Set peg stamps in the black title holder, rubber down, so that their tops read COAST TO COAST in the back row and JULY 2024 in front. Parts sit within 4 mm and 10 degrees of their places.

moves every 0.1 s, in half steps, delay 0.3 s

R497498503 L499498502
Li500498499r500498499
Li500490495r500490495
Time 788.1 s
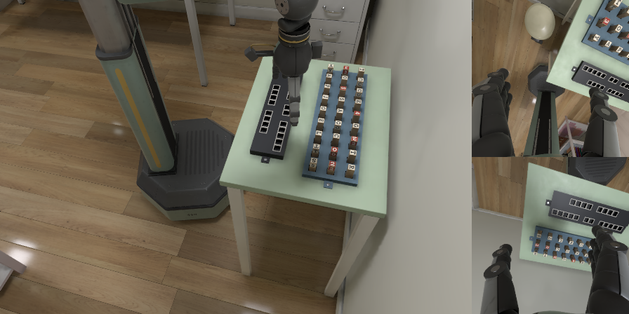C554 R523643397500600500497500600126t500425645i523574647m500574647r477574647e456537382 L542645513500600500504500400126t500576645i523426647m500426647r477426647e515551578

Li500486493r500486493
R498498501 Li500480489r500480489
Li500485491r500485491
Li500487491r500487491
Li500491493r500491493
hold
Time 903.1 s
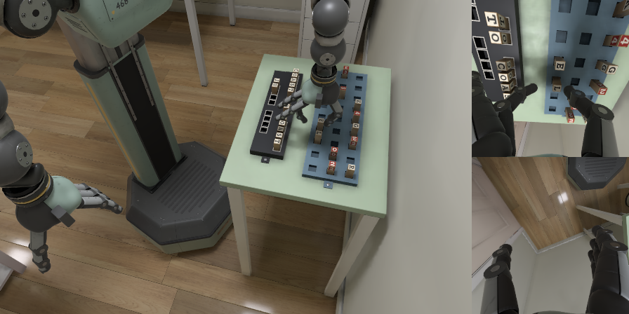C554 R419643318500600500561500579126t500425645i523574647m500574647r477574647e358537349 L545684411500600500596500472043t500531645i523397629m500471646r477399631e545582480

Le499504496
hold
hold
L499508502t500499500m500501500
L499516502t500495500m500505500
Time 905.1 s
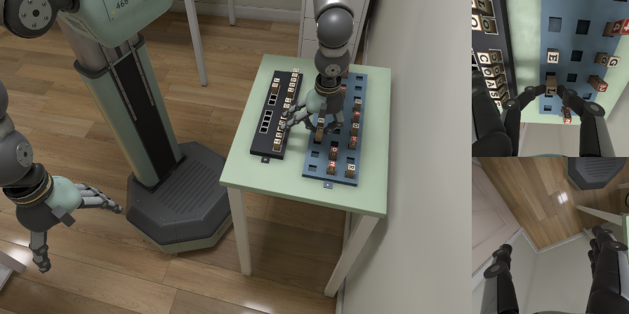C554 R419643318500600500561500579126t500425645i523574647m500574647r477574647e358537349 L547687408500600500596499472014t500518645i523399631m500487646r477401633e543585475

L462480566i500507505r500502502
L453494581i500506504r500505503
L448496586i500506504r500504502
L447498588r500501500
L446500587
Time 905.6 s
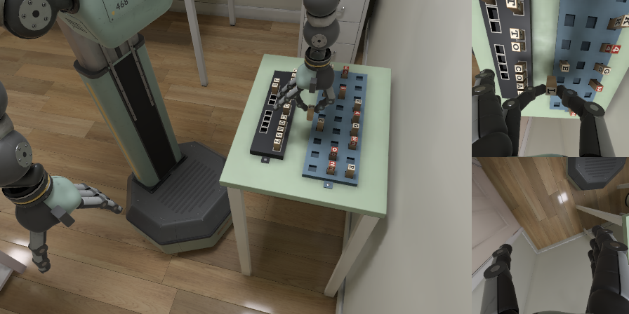C554 R419643318500600500561500579126t500425645i523574647m500574647r477574647e358537349 L541675417501600500596499472013t500517644i523409639m500487645r477409639e546574485

L448504586e503502557
L451506581
L460508568
L467510554
L478512535
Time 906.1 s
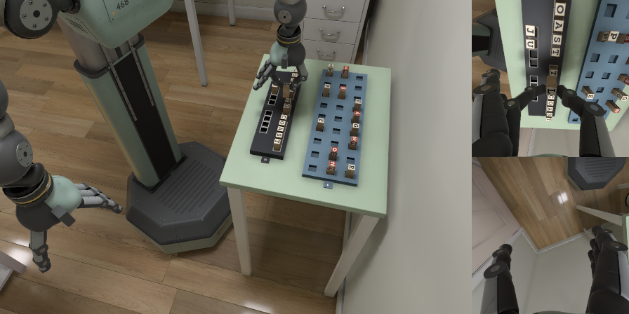C554 R419643318500600500561500579126t500425645i523574647m500574647r477574647e358537349 L526675440501600499596499472013t500517644i523415642m500487645r477417644e548575504

L487510522
L494506510
hold
hold
hold
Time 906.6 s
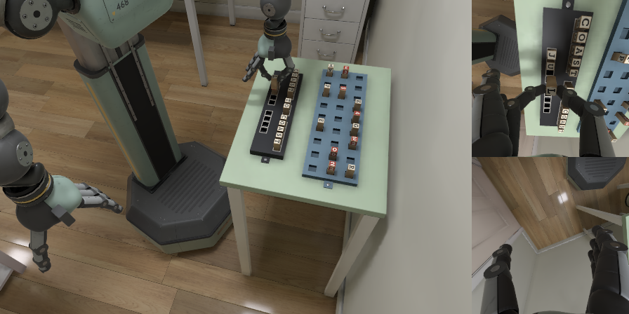C554 R419643318500600500561500579126t500425645i523574647m500574647r477574647e358537349 L519678453500600500596500472013t500517644i523415642m500487645r477417644e548577513

L499508502
L497518503
L497528503
L499534502
L499530502
L499524502
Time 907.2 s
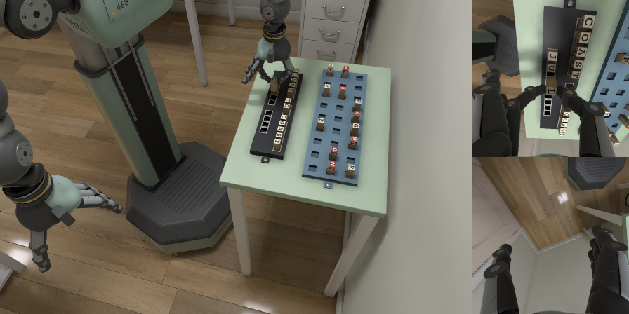C554 R419643318500600500561500579126t500425645i523574647m500574647r477574647e358537349 L518681453500600500596500472013t500517644i523415642m500487645r477417644e549579512

L501518502e500506494
L499516502
L498514501
L499514502
L501512502
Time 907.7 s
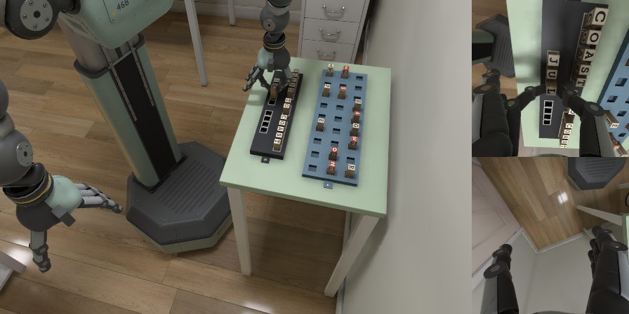C554 R419643318500600500561500579126t500425645i523574647m500574647r477574647e358537349 L518688453500600500596500472013t500517644i523415642m500487645r477417644e549583511

L501508502
L499504502
hold
hold
L499500502t500494498m500507498r500496497
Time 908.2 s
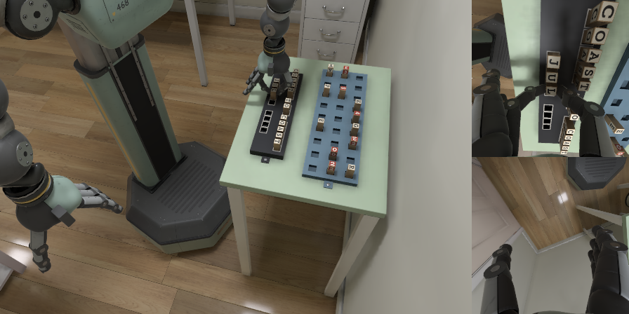C554 R419643318500600500561500579126t500425645i523574647m500574647r477574647e358537349 L518692453500600500596500472013t500517644i523415642m500487645r477417644e549585510

L499502502t500498499m500503499r500498499
Lt500501500m500499500r500499500
hold
Lt500501500m500499500
Lt500501500
L501498502t500504500i500497498m500496500r500497498
L501492502t500508500i500492495m500491500r500492495
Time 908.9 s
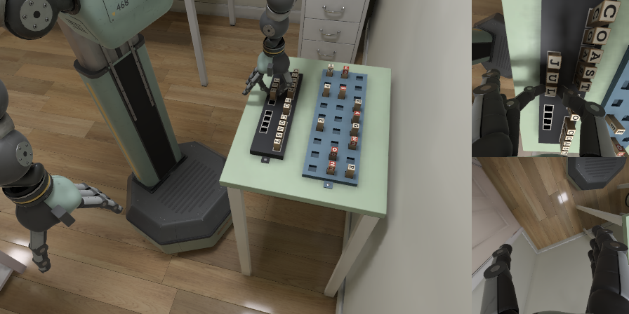C554 R419643318500600500561500579126t500425645i523574647m500574647r477574647e358537349 L518692453500600500596500472015t500518644i523415642m500485646r477417643e549585510

L501478502t500511500i500490493m500488500r500487491
L501466502500502500500t500510501i500491494m500489501r500487491
L508458506500510500500i500495496r500491493
L518458512500518500500i500495496
L534472520500532500500m500498500r500495496
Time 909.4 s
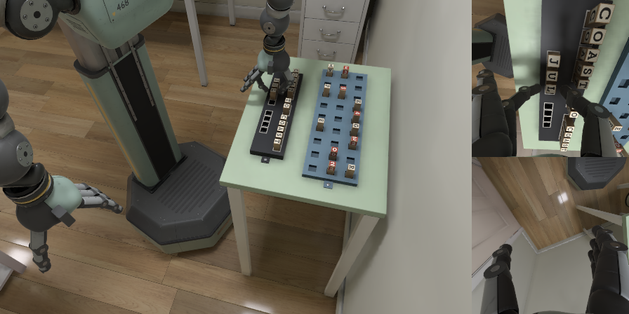C554 R419643318500600500561500579126t500425645i523574647m500574647r477574647e358537349 L518690453500600500596500472029t500525644i523408638m500478646r477409639e549584510

L546488527500544500500i500496497e495484543
L556494531500552500500i500496497e493484543
L563496533500558500500i500496497r500498498
L565498537500562500500i500496496r500498498
L563498535499562498500i500496496
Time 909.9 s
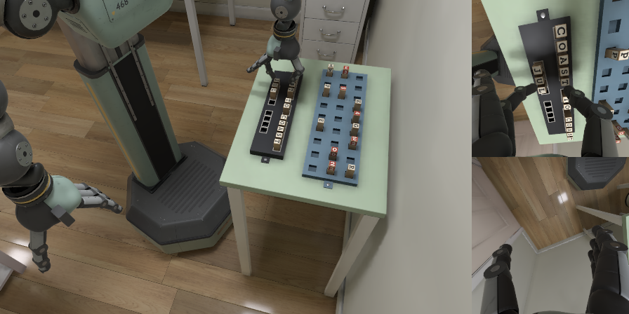C554 R419643318500600500561500579126t500425645i523574647m500574647r477574647e358537349 L525682457500600500587500451043t500531645i523405635m500471647r477400631e548579519

L565500537499562498500r500497497
L563502535499560498500i500495496
L565502535500562500500
L565504535500564500500i500497498e493494520
L562504531499560498500i500497497e494502518
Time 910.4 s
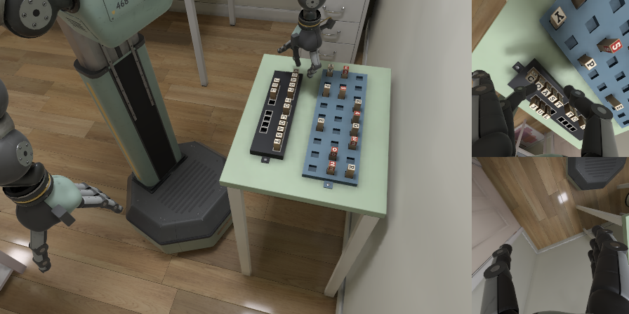C554 R419643318500600500561500579126t500425645i523574647m500574647r477574647e358537349 L545682467500600500542500409043t500531645i523402634m500470647r477400631e545578532

L556506531499556498500e495512514
L546508527499548498500e497510511
L537506523500538500500
L524506514500526500500
L513506509501514498500
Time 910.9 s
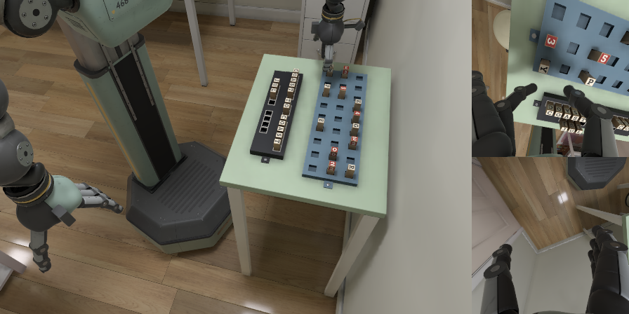C554 R419643318500600500561500579126t500425645i523574647m500574647r477574647e358537349 L560683474500600499493499400043t500531645i523398630m500470647r477400631e543578538

L505504503501506498500
hold
hold
hold
hold
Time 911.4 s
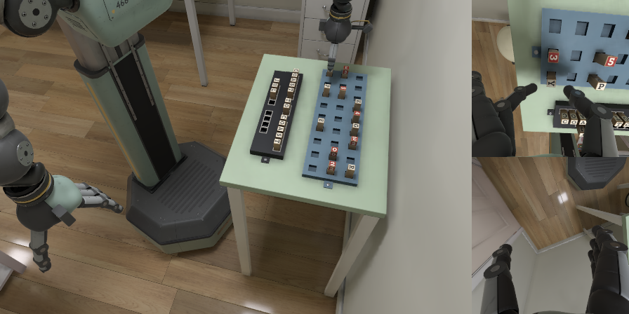C554 R419643318500600500561500579126t500425645i523574647m500574647r477574647e358537348 L567685478500600500471500404043t500531645i523397629m500470647r477400631e543579539

hold
L498498501
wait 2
L498506501t500496500m500503500r500498498
L498516501t500492500m500507500
L498522501t500489500m500510500
L498520501t500488500m500512500
L498516501t500497500m500502500e502516499
L499512502t500495498i500502502m500507498r500498498e501520502
L499506502t500498500i500500501m500502500r500497497
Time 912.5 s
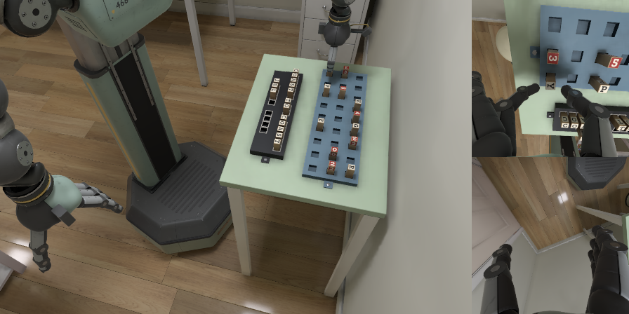C554 R419643318500600500561500579126t500425645i523574647m500574647r477574647e358537348 L566689477500600500472500404032t500525645i523397629m500476647r477400632e543580538

L499502502t500495500m500504500
Lt500499501m500500501
L498498501t500497499m500505499r500497497
L498488501t500494497i500502502m500510496r500500499
L498478501t500492497i500506505m500513495r500504503
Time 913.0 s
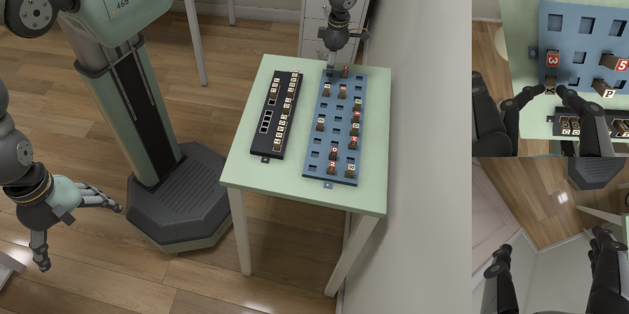C554 R419643318500600500561500579126t500425645i523574647m500574647r477574647e358537349 L566692478500600500471500404017t500518645i523398629m500484646r477401632e543583538

L499460502i500508506r500505504
L498444501500498500500t500492497i500508506r500505503
L491438496500492500500i500507505r500503502
L479444489500482500500i500507504e498474501
L464464481500468500500i500507504r500499499e502480491
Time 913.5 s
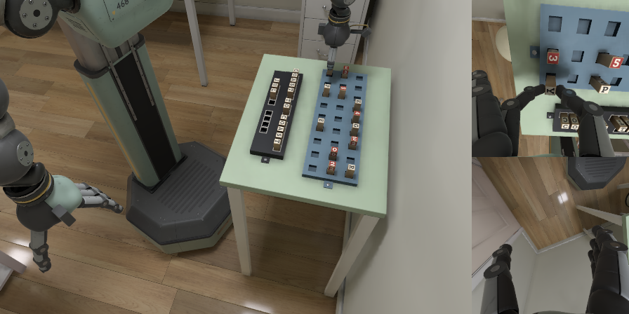C554 R419643318500600500561500579126t500425645i523574647m500574647r477574647e358537349 L566687478500600500472500404013t500516644i523404635m500486646r477407637e543582539

L451482472500456500500i500506504e506490484
L441492466501448502500i500507504
L434494462501442502500
L430496461500438500500i500502501r500496498
L429498459500436500500i500501500
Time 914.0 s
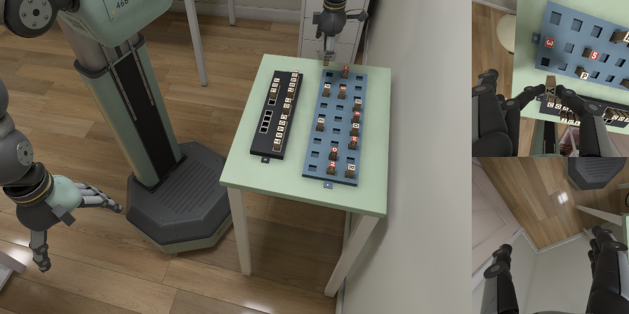C554 R419643318500600500561500579126t500425645i523574647m500574647r477574647e358537349 L561676474501600500490500401012t500516644i523414641m500486646r477414642e542577540

L432498460500436500500
L434500462500438500500e514498451
L434502460498440501500i500503501e512498445
L432504460499438502500r500501500e511494439
L433506464499440502500e508494438
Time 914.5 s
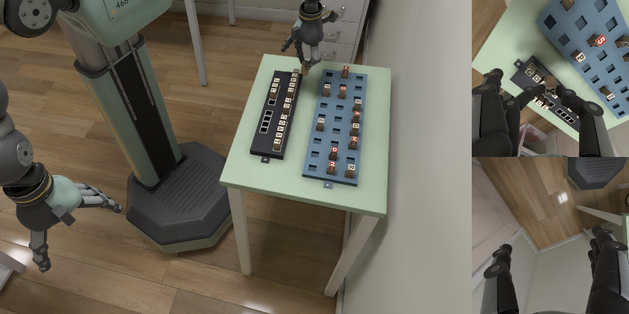C554 R419643318500600500561500579126t500425645i523574647m500574647r477574647e358537349 L543675463501600500544500410012t500516644i523419644m500486646r477412641e546578530

L437506465500442500500r500502501
L447506471500450500500r500505502
L459508478498462501500
L474508486498474501500r500505502
L484508494501486502500r500505503
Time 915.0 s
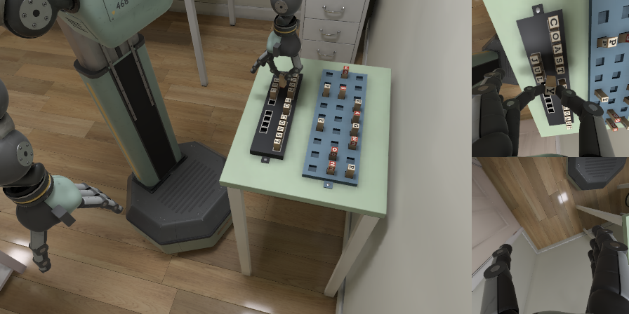C554 R419643318500600500561500579126t500425645i523574647m500574647r477574647e358537349 L524676451500600500588500452012t500516644i523422645m500486646r477413641e548577514

L493504498
L498500501498498501500
hold
hold
Lr500499499
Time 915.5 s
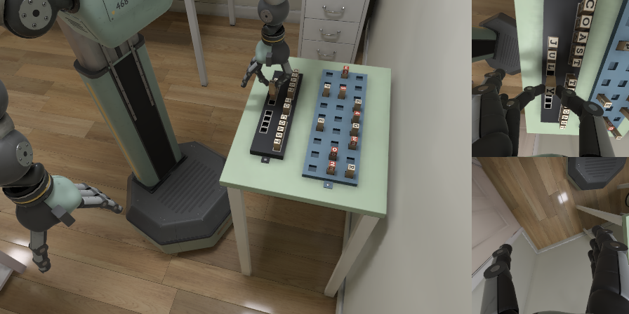C554 R419643318500600500561500579126t500425645i523574647m500574647r477574647e358537349 L517678447500600500596500471012t500516644i523422645m500486646r477420644e549579506

hold
L501500504
Lr500501500
hold
hold
L499508504
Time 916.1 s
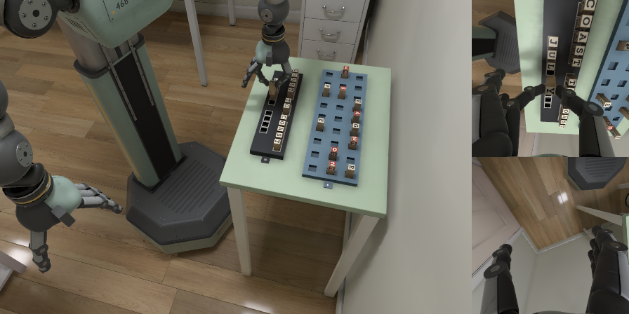C554 R419643318500600500561500579126t500425645i523574647m500574647r477574647e358537349 L517678447500600499596500472012t500516644i523422645m500486646r477421645e549579507

L499518504
L499528502
L499532502
L499530502
L499524502
L499518502
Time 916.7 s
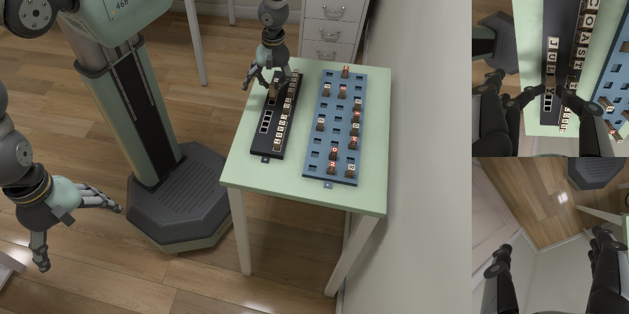C554 R419643318500600500561500579126t500425645i523574647m500574647r477574647e358537349 L517682448500600499596500472012t500516644i523422645m500486646r477423645e549582507

L499514502
L500514500
L501514502
L499512502
L499508502
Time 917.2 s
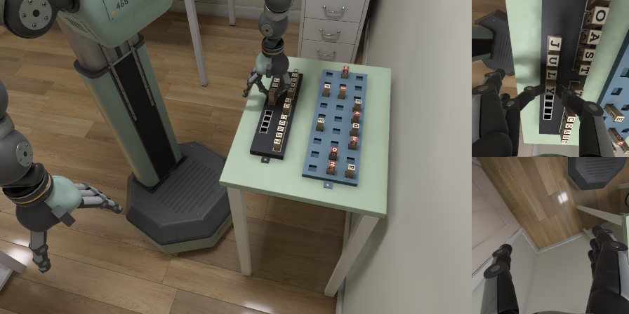C554 R419643318500600500561500579126t500425645i523574647m500574647r477574647e358537349 L517688448500600500596500472012t500516644i523422645m500486646r477423645e549586506

hold
hold
hold
L501500502t500496499m500506498
L501502502t500501500m500501500
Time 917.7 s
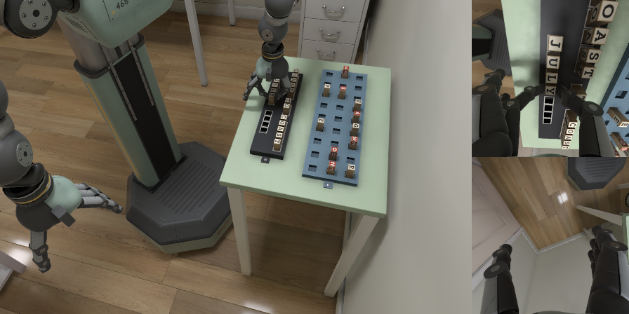C554 R419643318500600500561500579126t500425645i523574647m500574647r477574647e358537349 L517692448500600499596500472012t500516644i523422645m500486646r477423645e549588505

Lm500499500
Lt500501500
Lt500501500m500499500
Lm500499500
L499498502t500505500i500498499m500495500r500498499
L499492502t500509500i500488494m500491500r500488494
L499478502t500512500i500486492m500488500r500483491e501480496
L501466502500502500500i500486492r500484490
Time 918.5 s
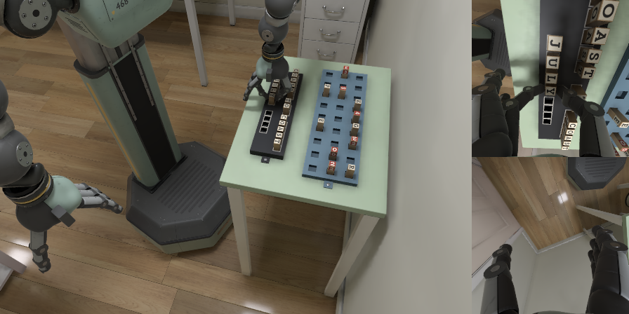C554 R419643318500600500561500579126t500425645i523574647m500574647r477574647e358537349 L517692448500600499596500472016t500518645i523422645m500484646r477423645e549588505

L509458494500510500500i500487491r500488491
L523458484502518499500i500489492r500491493
L537472469502530499500t500502500i500493494r500493494
L550486456500544500500
L562494446500554500500
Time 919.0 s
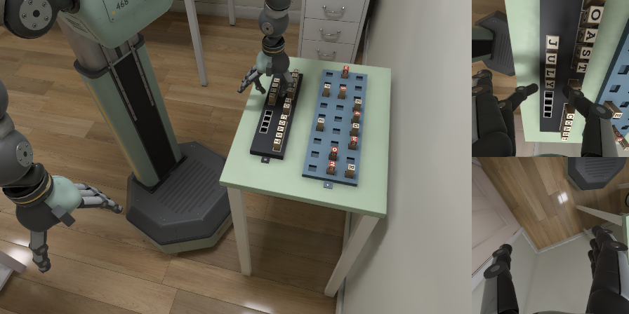C554 R419643318500600500561500579126t500425645i523574647m500574647r477574647e358537349 L518686447500600499595500469040t500530645i523405636m500472646r477405635e549583505

L568498443500558500500i500496497r500496496
L570498442500560500500i500497498r500496496e494484452
L569498440498562499500i500497497r500496496
L571498440498562499500r500496496
L571500440499562498500r500496496
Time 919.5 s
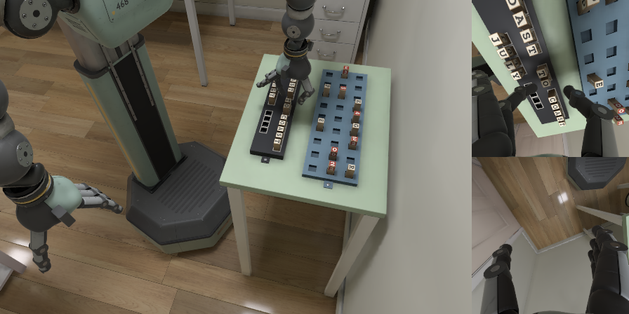C554 R419643318500600500561500579126t500425645i523574647m500574647r477574647e358537349 L532682434500600501574501433042t500531645i523400632m500471646r477401633e548579498

L571502440499562498500i500497497r500496496
L569504440498562499500
L568506443498560501500
L564506446498556499500
L554506455499546498500r500496496
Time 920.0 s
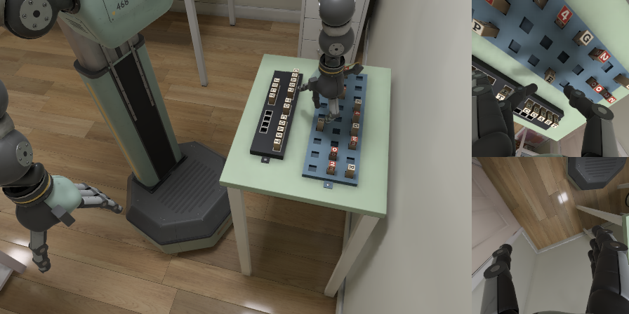C554 R419643318500600500561500579126t500425645i523574647m500574647r477574647e358537349 L552682417500600500525500403043t500531645i523400632m500471646r477401633e545576483

L543506466499536498500
L527506478498526499500
L514506490498514499500
L506504498499506498500r500496496
L501500502
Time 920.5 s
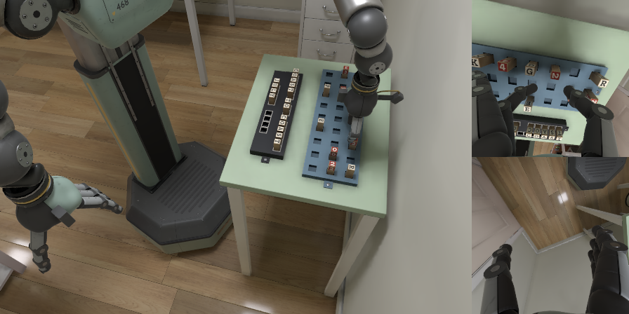C554 R419643318500600500561500579126t500425645i523574647m500574647r477574647e358537349 L567684404500600500481500402043t500531645i523400632m500471646r477402633e538579465

hold
Lr500494494
hold
hold
Lr500496496
hold
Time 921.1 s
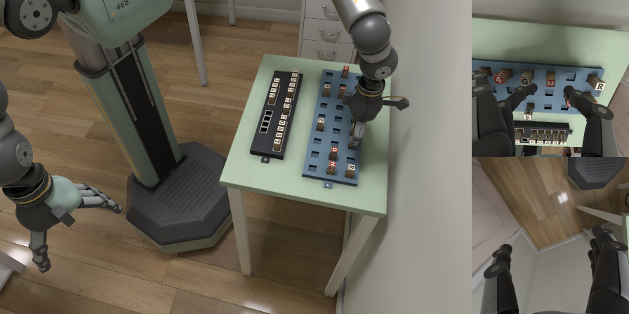C554 R419643318500600500561500579126t500425645i523574647m500574647r477574647e358537349 L570685401501600500472500404043t500531645i523400632m500471646r477401633e537580462

hold
L497508505t500497500i500497497m500503500
L497516505t500493500m500506500
L499522504t500490500m500509500r500496496
L499522502t500489500m500511500
L499518502t500494500i500497497m500505500
L499510504t500496499i500498498m500505499r500497497
L499506504t500499500i500497497m500500501r500496496
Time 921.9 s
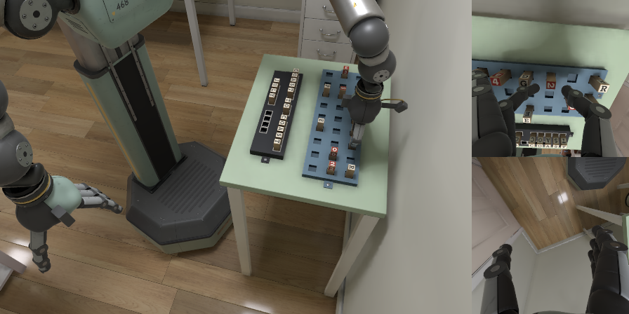C554 R419643318500600500561500579126t500425645i523574647m500574647r477574647e358537349 L570688402501600500472500404033t500526645i523400632m500476646r477402633e537582462

Lt500496500m500503500
Lm500504501
Lt500496500m500504500
L499490502t500498499i500497497m500505498r500496496
L499476502t500495498i500499499m500509496r500498498
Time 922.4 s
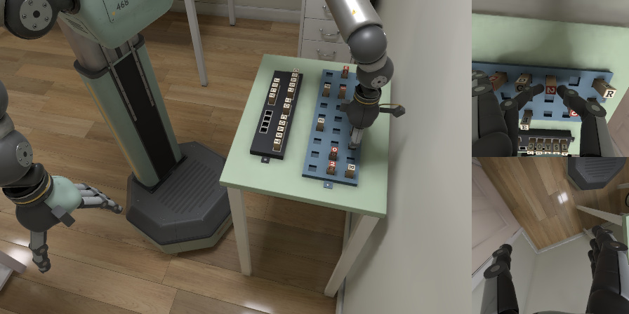C554 R419643318500600500561500579126t500425645i523574647m500574647r477574647e358537349 L570691402501600500472500404019t500519645i523401633m500482647r477402634e536585461

L501458504t500493497i500503502m500513495r500502501
L499444504500498500500i500505504m500511495r500504503
L488438509501492502500t500492497i500505504m500511496r500504503e509470518
L475444517501482502500i500503502r500503502
L462464529500468500500i500502502
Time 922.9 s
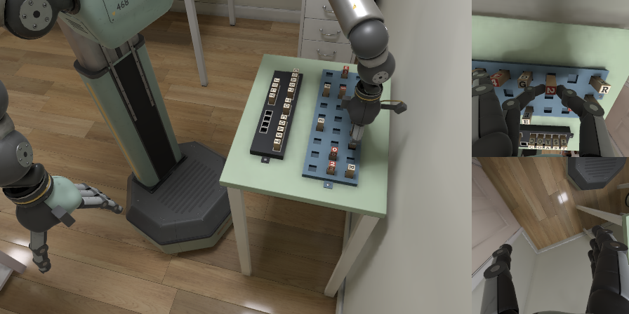C554 R419643318500600500561500579126t500425645i523574647m500574647r477574647e358537349 L570687402501600500472500404013t500517644i523404634m500486646r477405635e537581463

L446480537500456500500i500502501
L433490545500448500500
L428494548500442500500
L423496551501438502500
L426496548501438502500e513500542
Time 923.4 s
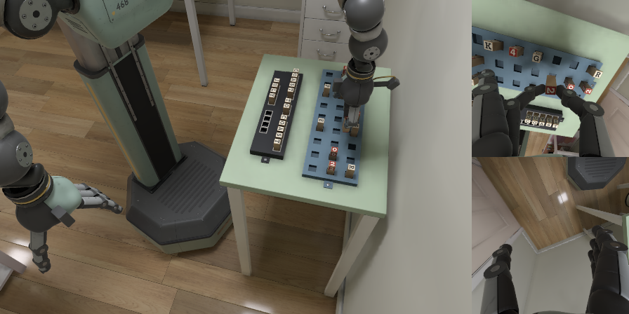C554 R419643318500600500561500579126t500425645i523574647m500574647r477574647e358537349 L561675407501600500494500400013t500517644i523410639m500486646r477413642e541574473

L424500549501438502500r500498498e506486531
L424502549501438502500
L424502551501438502500
L424502549500438500500e506496523
L426506548500440500500e501490510
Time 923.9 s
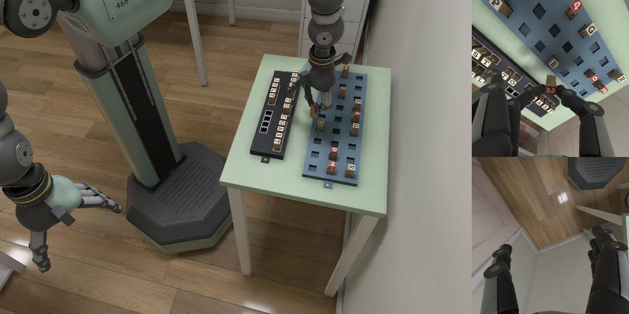C554 R419643318500600500561500579126t500425645i523574647m500574647r477574647e358537349 L541675419501600500548499413013t500517644i523415643m500486646r477414642e546574487

L431506545501444502500
L442508538501452502500
L454508531501462502500
L471510522500474500500
L483508513500486500500
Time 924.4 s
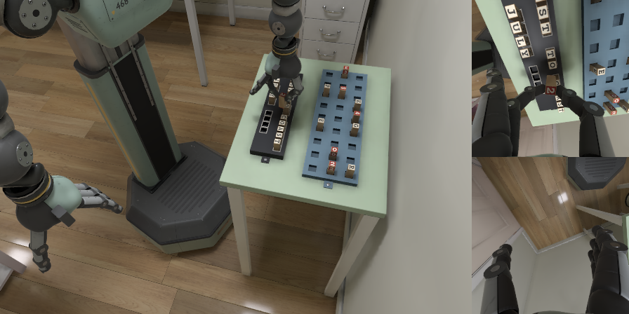C554 R419643318500600500561500579126t500425645i523574647m500574647r477574647e358537349 L521676432501600500588499452013t500516644i523415643m500486646r477417643e547574493

L491504506501494502500
hold
hold
hold
hold
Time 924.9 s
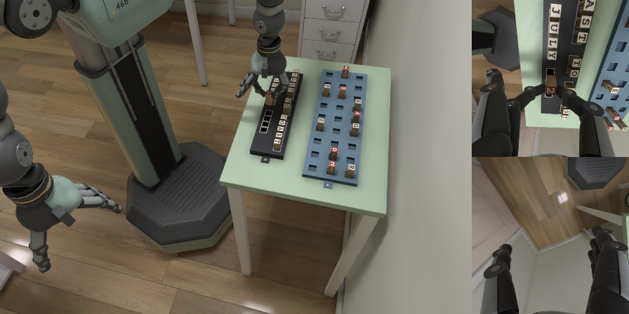C554 R419643318500600500561500579126t500425645i523574647m500574647r477574647e358537349 L514678436500600500596500472013t500516644i523415643m500486646r477417643e548577494

hold
L502498501
hold
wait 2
L499508502
L497518503
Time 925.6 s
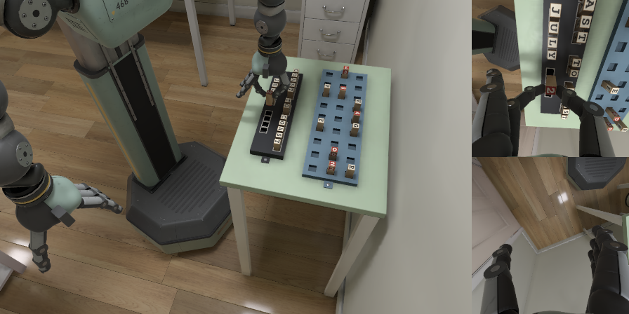C554 R419643318500600500561500579126t500425645i523574647m500574647r477574647e358537349 L514678436500600500596500472013t500516644i523415643m500486646r477417643e548577494

L497528503
L499532502
L499530502
L499524502498500499500
L499518502
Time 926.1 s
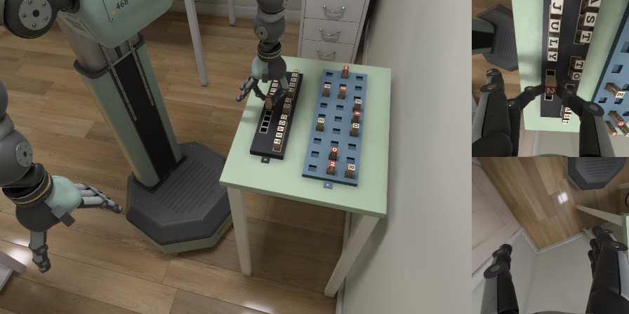C554 R419643318500600500561500579126t500425645i523574647m500574647r477574647e358537349 L514682436500600500596500472013t500516644i523415643m500486646r477417643e548579493

L499514502
L499514502500500500500
L501514504e498504492
L501512502
L501508502
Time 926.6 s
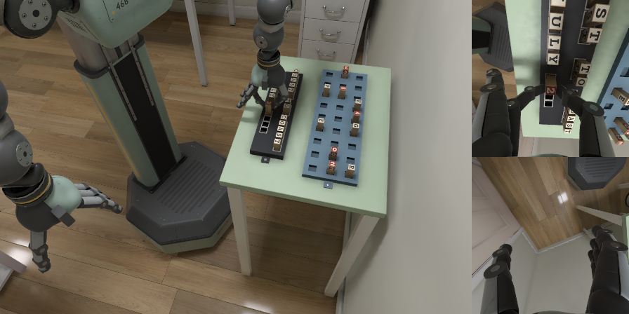C554 R419643318500600500561500579126t500425645i523574647m500574647r477574647e358537349 L514689436500600499596500472013t500516644i523415643m500486646r477417643e548584492

L499504502
hold
hold
L501500502t500494498i500497498m500508497r500496497
Lt500498499i500499499m500503499r500498499
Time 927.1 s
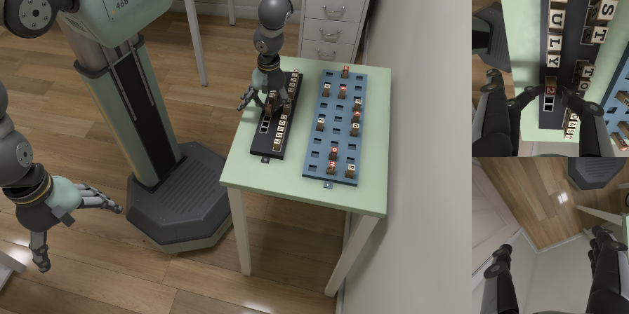C554 R419643318500600500561500579126t500425645i523574647m500574647r477574647e358537349 L514692436500600500596500472013t500516644i523415643m500486646r477417643e548585491

Lt500501500i500499500m500499500r500499500
L499500504
Lt500501500i500498499
Lt500501500m500499500
L499498502t500504500i500496498m500496500r500497498
L501492502t500509500i500492495m500491500r500492495
L501478502t500511500i500494496m500489500r500487491
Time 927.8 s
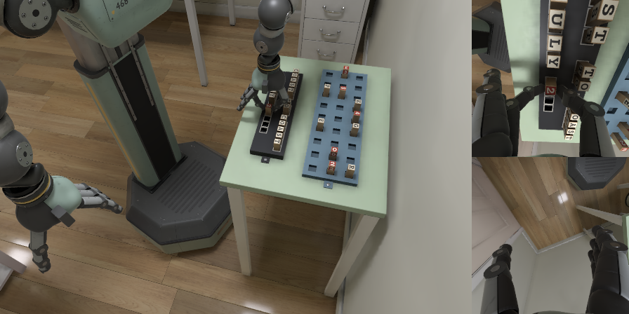C554 R419643318500600500561500579126t500425645i523574647m500574647r477574647e358537349 L514692436500600500596500472016t500518644i523415643m500484646r477416643e548585491

L501466502500502500500t500511500i500489492m500490500r500487491
L507458494500508500500t500507500i500493495m500493500r500491493
L515460486500518500500i500489491r500495495
L530472471500532500500r500495496
L539488461500544500500i500496496
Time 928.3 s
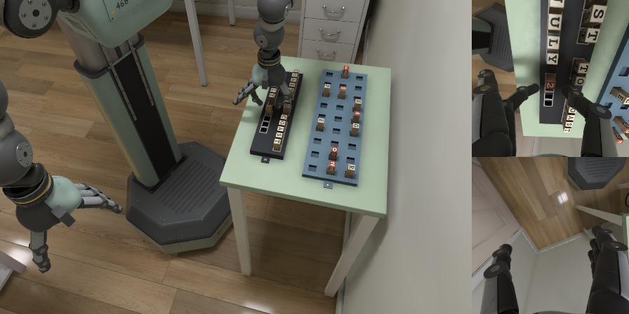C554 R419643318500600500561500579126t500425645i523574647m500574647r477574647e358537349 L514687436500600500596500471038t500529644i523407637m500473646r477404635e548583492

L549494452500552500500i500496497
L552496447500558500500i500496497r500496497e490484463
L554496444500560500500i500496496e486480454
L554498444499560498500
L556500444499562498500i500499499r500499499
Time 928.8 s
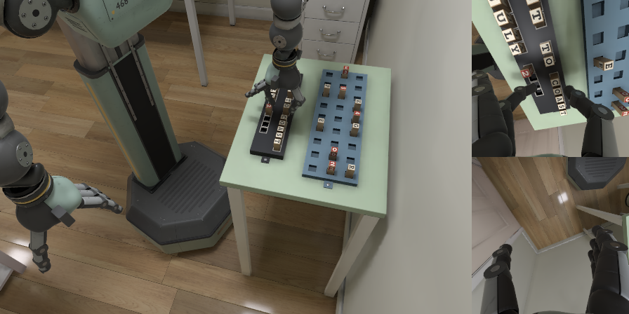C554 R419643318500600500561500579126t500425645i523574647m500574647r477574647e358537349 L524682426500600500578500437043t500531644i523401632m500470646r477399631e547578488

L556502446499562498500
L556502444498562501500
L556504444498562501500
L554504446498560499500
L549506450499556498500
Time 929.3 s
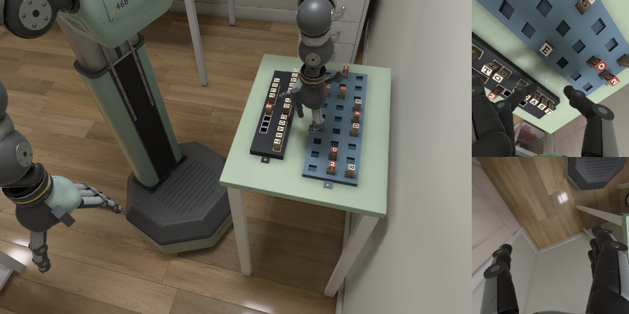C554 R419643318500600500561500579126t500425645i523574647m500574647r477574647e358537349 L539682410500600500531500405043t500531644i523397629m500470646r477397629e543574476

L541506458499548498500
L531506469498538499500e480520464
L522506480498524501500e487524474
L511508493500512500500
L504504499499506498500
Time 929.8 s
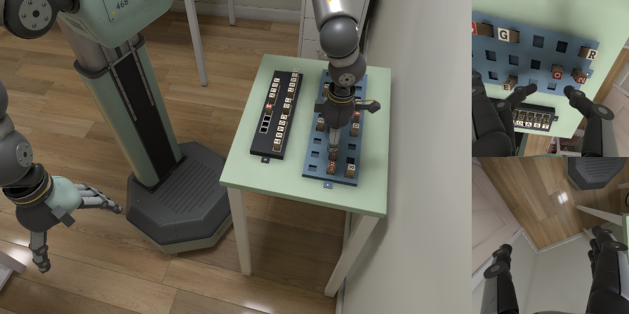C554 R419643318500600500561500579126t500425645i523574647m500574647r477574647e358537349 L552684397500600500484500401043t500531644i523397629m500470646r477397629e535575461

hold
L499498502
hold
Lt500499500m500501500
L499508504t500496500m500505500
